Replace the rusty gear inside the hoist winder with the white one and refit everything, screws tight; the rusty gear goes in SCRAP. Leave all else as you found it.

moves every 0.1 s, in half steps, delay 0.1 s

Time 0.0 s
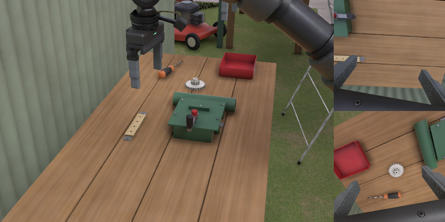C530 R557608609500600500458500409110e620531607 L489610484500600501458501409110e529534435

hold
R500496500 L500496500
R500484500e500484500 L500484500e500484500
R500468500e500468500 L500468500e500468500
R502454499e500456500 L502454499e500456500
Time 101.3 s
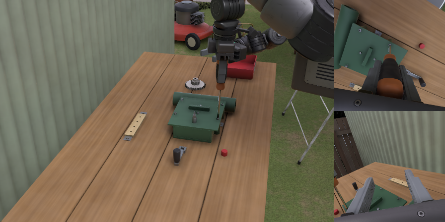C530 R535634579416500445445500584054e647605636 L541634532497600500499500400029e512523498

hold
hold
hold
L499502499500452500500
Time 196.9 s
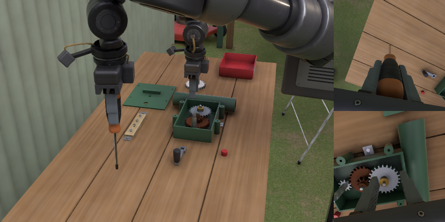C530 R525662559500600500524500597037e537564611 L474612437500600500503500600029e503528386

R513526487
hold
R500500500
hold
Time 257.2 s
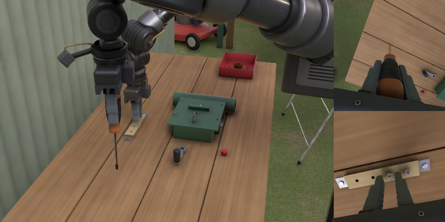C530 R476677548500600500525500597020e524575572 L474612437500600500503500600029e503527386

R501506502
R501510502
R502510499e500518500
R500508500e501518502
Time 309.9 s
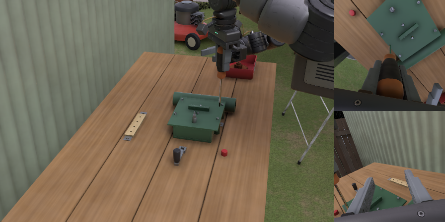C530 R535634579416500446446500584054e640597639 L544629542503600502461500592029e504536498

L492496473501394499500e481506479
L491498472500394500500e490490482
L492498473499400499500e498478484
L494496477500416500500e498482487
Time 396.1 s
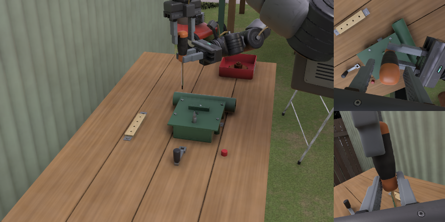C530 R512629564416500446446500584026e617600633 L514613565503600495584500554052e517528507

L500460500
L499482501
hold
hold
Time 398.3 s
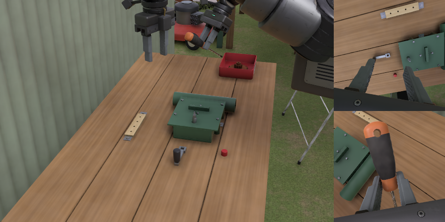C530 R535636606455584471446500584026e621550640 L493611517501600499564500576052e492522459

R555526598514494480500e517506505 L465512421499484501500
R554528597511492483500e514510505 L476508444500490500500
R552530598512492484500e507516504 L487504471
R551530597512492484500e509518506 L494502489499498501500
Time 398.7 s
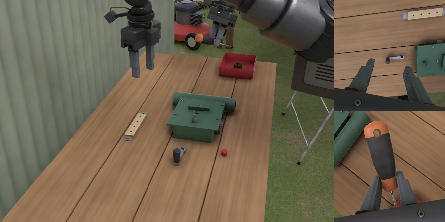C530 R546641626470593478442500581026e624550641 L485614500501600500556500583052e489524442

R551528597512492484500e504520504
R552528595512492484500
R550526595513492487500e490514499
R550526593513492487500e487520499
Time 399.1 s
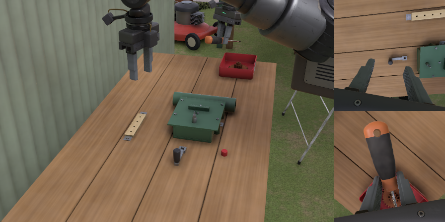C530 R557647647482597485437500578026e625553642 L484615498500600499555500584052e489525441

R550526593514492486500e479520496
R547524590514492486500e474524495
R539520574511494489500e477522495
R528514555508496491500e484516499
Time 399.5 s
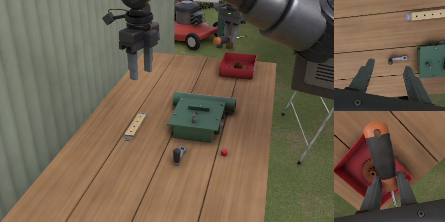C530 R568652666492599492433500574026e622558641 L484614498500600500555500584052e489525441

R515508528
hold
R500498500 L500498500
hold
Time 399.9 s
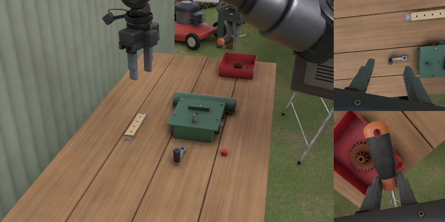C530 R571654674496600496431500573026e619560641 L484614498500600499555500583052e489525441

hold
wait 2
L499500499
hold
hold
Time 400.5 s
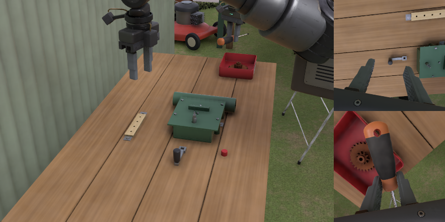C530 R571654674496600496431500573026e619560641 L484614499500600499555500583052e489525441

hold
B501500505
B506500517
R499498499 B512500535
R493498499 B517501552
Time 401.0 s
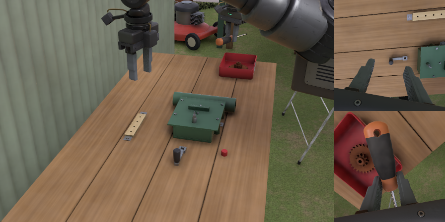C530 R568654673496600496430500572026e616560641 L484614497500600499554501584052e489525439

R489500497 L492504497 B521501562
B522501565
L499500496 B521501562
B518501555
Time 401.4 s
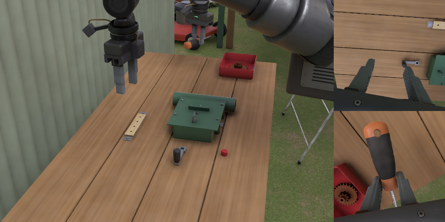C530 R529655664497600495419500559026e582560641 L475615476500600499539500592052e492525421

B513501539
L504498502 B507500521
R505498502
R507498505 L503496505
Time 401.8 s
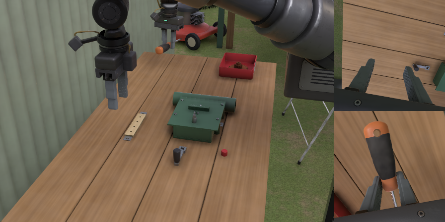C530 R502654654498600495412500548026e558560637 L473615460500600500527500596052e496525407

L505496504
hold
hold
hold
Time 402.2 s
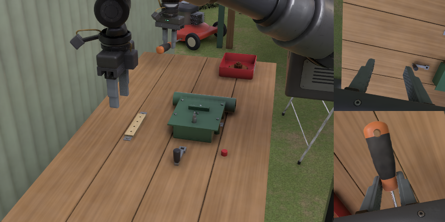C530 R504654655497600495413500548026e559560638 L474614462500600499527501596052e496525408

hold
hold
R503504501
R505522502
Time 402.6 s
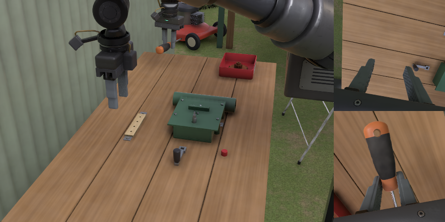C530 R503654655497600495413500548026e559560638 L473614461500600500527500596052e496525408

R508544502
R506570503
R504586503500502500500
R503582501
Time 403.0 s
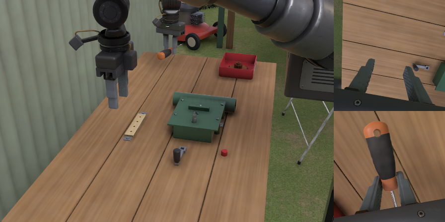C530 R505663655498600495413500548026e558566638 L473614461500600500527500596052e496525408

R500564500
R499542498
R500526500
R501518502
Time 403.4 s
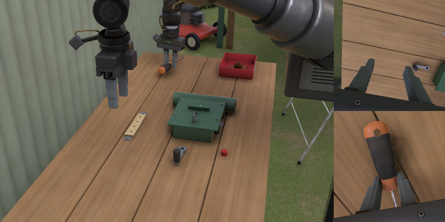C530 R505678655498600495413501549026e555576635 L473614461500600500527500596052e496525408

R500516500
R502512499
R500504500500500500528
hold
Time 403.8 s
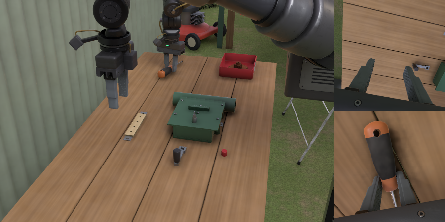C530 R505681655498600495413500549026e555579634 L473614461500600500527500596052e496525408

hold
hold
hold
R500500500
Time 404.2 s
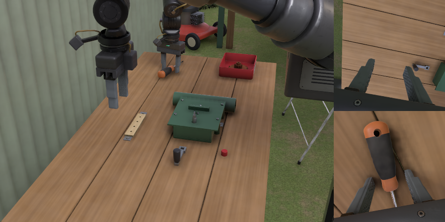C530 R505681655498600495413500549054e554579634 L473614461500600500527500596052e496525408

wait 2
R502476499
R500450496
R499428482
R502420461
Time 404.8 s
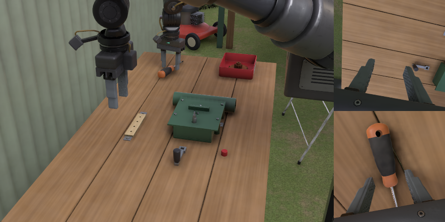C530 R505676655497600495413500549054e556575635 L473614461500600499527500596052e496525408

R498422437502500499500
R499432421
R498444412502500499500
R498450408
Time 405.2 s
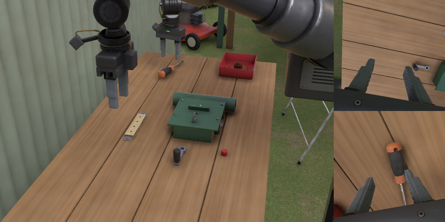C530 R504661643497600496413500549054e561563639 L473614461500600500527500596052e496525408

R498452408501500497500
R498452408501500497500
R499454405501498497500
R499452405502498499500
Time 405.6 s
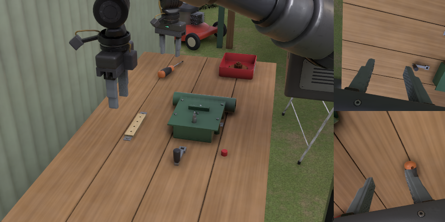C530 R504651626498600497413500549054e560556638 L473614461500600499527500596052e496525408

R499452405502500499500e468464470
R498452408e465462464
R497454406501500497500e460452456
R498456412501500497500e462454455
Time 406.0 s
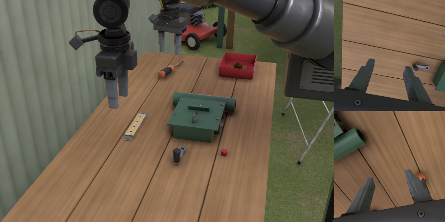C530 R504641607499600499413499549054e554549633 L473614461500600499527500596052e496525408

R498464428e471466463
R500476450
R500488475
R501494493500500500500
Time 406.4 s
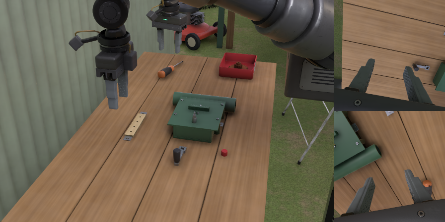C530 R503632589500600500413500549054e548542625 L473615461500600500527500596052e496525408

hold
hold
B499500500
B491500495
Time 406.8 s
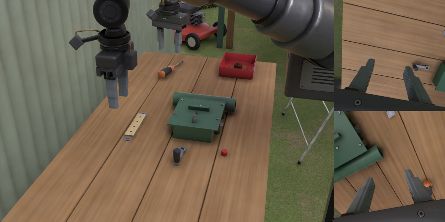C530 R503632588500600500413500549054e548541624 L473614461500600500527500596052e496525408

B477500486
B462501475
R514494501 B451502467
B445502465
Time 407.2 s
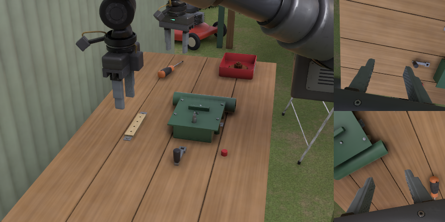C530 R513633589501600500415501552054e560541624 L479615463501600500530500595052e502525409

L512494500 B444502467
B450502471
B461501477
B475501487
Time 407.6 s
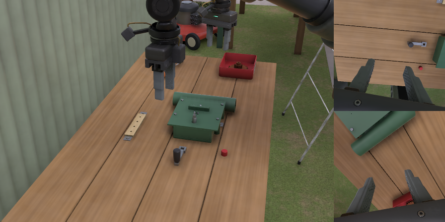C530 R549631591499600500420499560054e596541621 L502613470499600500540501592052e516525414

R490504500 L491504502
hold
hold
hold
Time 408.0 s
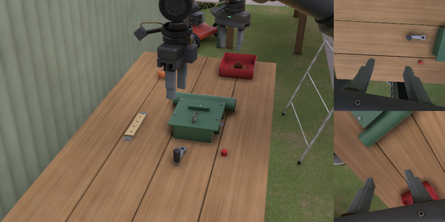C530 R557631590499600500422499562054e605541620 L507614470500600500542500591052e520525414

L503498498
hold
hold
hold
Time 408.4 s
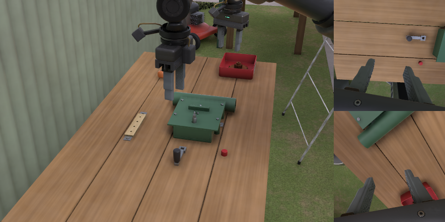C530 R555632590500600500422500562054e605541620 L506614470500600500542500591052e520525414

hold
hold
L505520516500518500492
L509544536500536500500
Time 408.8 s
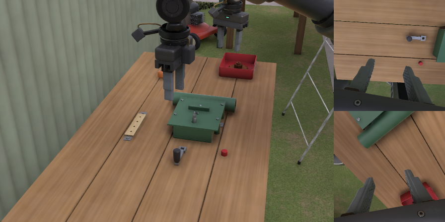C530 R555632590500600500422500562054e605541620 L506614470500600499542500591052e520525414

L510566556500552500500
L510582570500564500500
L513588573500570500500
L513588570500570500500e488546587
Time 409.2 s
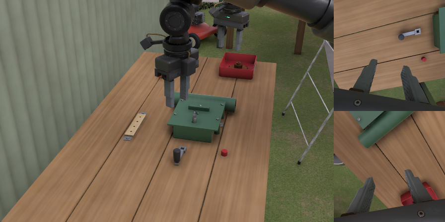C530 R555632590500600500422500562054e605541620 L508627481500600499571500570044e516532426

L515588569500570500500
L515588569501570502500
L514590568503568500500
L510594563502566499500
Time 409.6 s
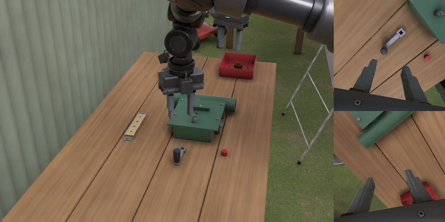C530 R555632590500600500422500562054e605541620 L511646496500600499597500526044e514543445

L507600550500560500500e503584560
L505598534501548502500
L505586516501534502500e503578523
L501562504501520502500e500560507
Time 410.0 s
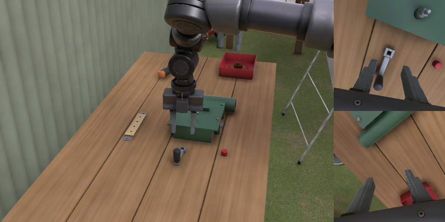C530 R555632591500600500422500562054e605541620 L513667507500600499599500483044e515559459

L499534498500508500500e500536500
hold
hold
hold
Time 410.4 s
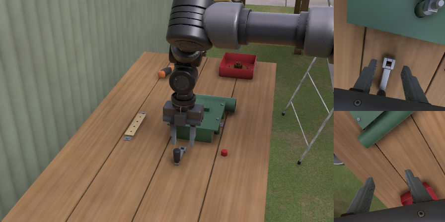C530 R555632590500600500422500562054e605541620 L512676507500600499597500474044e515568460

hold
hold
L499510498
L499522498500498500500
L500526500
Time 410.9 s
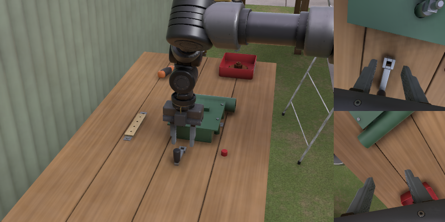C530 R555632590500600500422500562054e605541620 L512676507500600500597500474044e515568460

L498522501
L500514500
L500506500
L500502500
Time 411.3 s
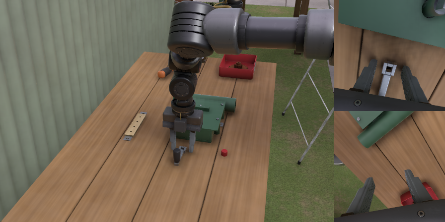C530 R555632590500600500422500562054e605541620 L512681507500600499597500475044e516572461

hold
L499500498500500500460
L500500500500500500460
L500500500500498500460
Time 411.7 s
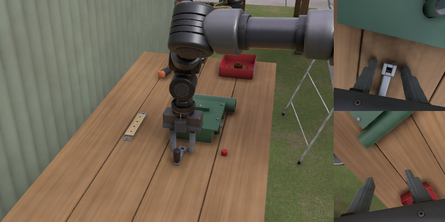C530 R555632590500600500422500562054e605541620 L512681507500600500597500475040e516572461

hold
hold
hold
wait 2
L502482499
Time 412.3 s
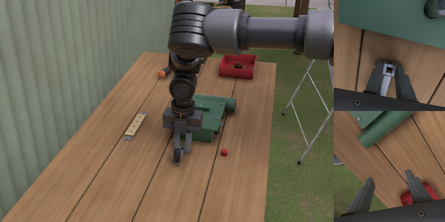C530 R555632590500600500422500562054e605541620 L512681507500600500597500476021e516572461

L502460499
L499434498
L500416500
L504402505501500502500
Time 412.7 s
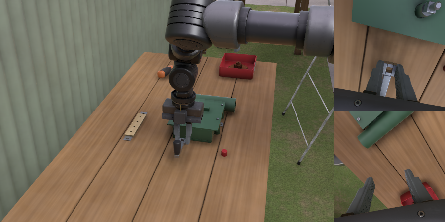C530 R555632590500600500422500562054e605541620 L512672507500600500597500476021e515566459

L508402514
L523424543503498500500
L537454575503496500500
L543486590502496503500
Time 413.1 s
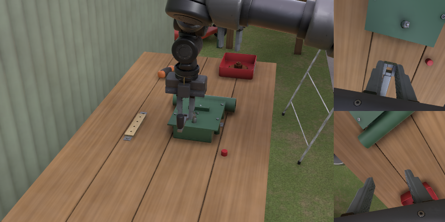C530 R555632590500600500422500562054e605541620 L515654513499600502597501477021e515553458

L542504589502496503500
L530524560504498502500
L515534526
L502532506
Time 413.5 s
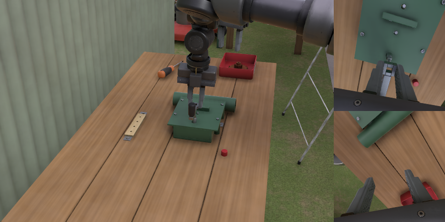C530 R556632591500600500422500562054e605541620 L523656529497600503598503479021e521555472

L499524498504500502500e502512506
L502516496510500507500
L505510496516500511500
L504508495513500508500
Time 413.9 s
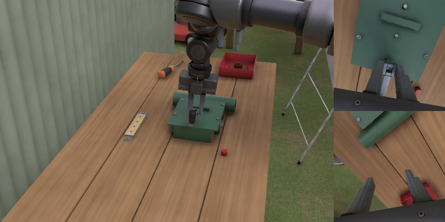C530 R555632590500600500422500562054e604541620 L523661529494599509598508479021e521558472

L504508495
L503508500
L501504504
L500502507
